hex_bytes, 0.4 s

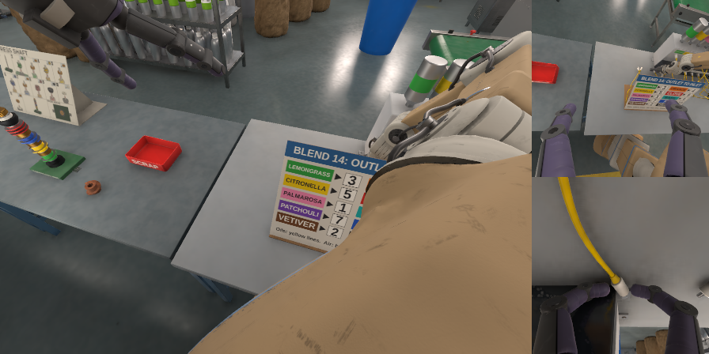R 363 642 512, 13 93 35, -94 0 35, 26, tips 0 -22 130, 0 21 131. L -133 147 287, 33 82 48, 94 -25 -22, 126, tips 0 75 146, 0 -74 147. Base. Head -45 52. Camera 648, 0 79 61, 100 0 0

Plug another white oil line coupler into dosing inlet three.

81A802848800800800CAC8008008008008008008007FB7FF800800800000800800800800800800800800800800800
